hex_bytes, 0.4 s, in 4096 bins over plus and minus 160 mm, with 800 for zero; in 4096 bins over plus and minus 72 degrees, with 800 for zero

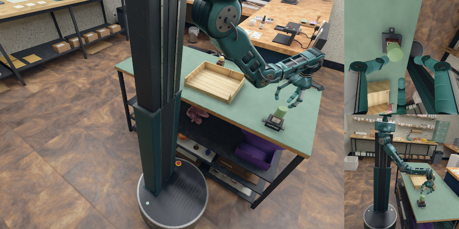R 607 585 719, -24 96 -15, -82 -28 -50, 66, tips 0 -41 152, 36 21 153, -36 21 152. Base. Camera 764, 3 70 71, 100 -4 0

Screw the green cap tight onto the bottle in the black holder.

79C9557A18008008008D2800800800800800800800800800800800800
